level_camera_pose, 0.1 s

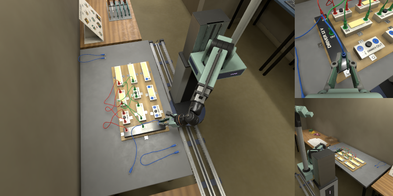R 97 1031 428, -74 65 16, 22 0 98, 12. Base. Camera 1096, 0 86 52, 100 0 0
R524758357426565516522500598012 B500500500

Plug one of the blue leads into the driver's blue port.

R524761357427566516522500598000
